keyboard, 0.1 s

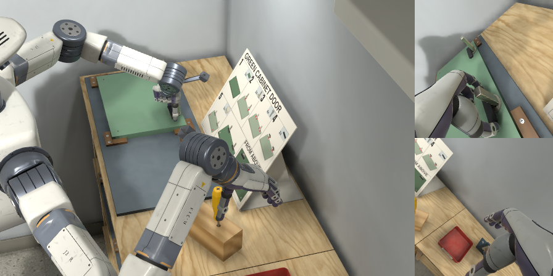R 73 982 1032, 0 100 0, 86 0 51, 96, tips 15 -12 123, 21 106 124, 4 106 125, -13 107 122, -28 104 102. L -120 1281 1796, -1 100 2, 26 2 -97, 45, tips 16 -5 124, 15 -86 125, 6 -45 63, -10 -43 56, -22 -42 51. Base. Camera 1328, 0 61 79, 100 0 0

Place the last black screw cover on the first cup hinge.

L> z6 thumb 0 2 0 index 0 -3 0 middle 0 1 3 ring 0 0 2
